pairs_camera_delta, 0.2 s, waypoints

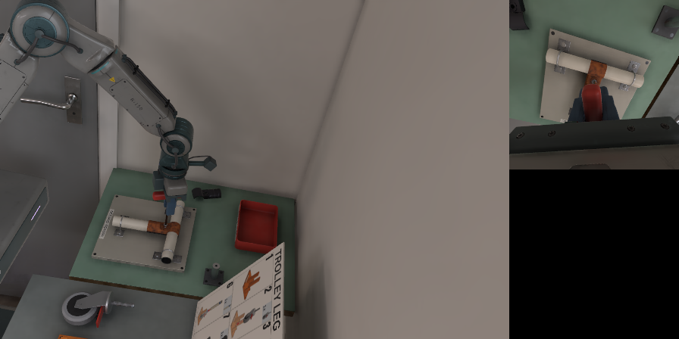R -214 94 1269, -19 74 64, 31 67 -68, 17. Base. Camera 1041, 19 -74 -65

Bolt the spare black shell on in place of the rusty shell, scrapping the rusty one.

position x=-1 y=+3 z=+3 rotation rx=+0.1 ry=-0.2 rz=+0.0 grip=-17 | base forward=+0 left=+0 turn_left=+0.0
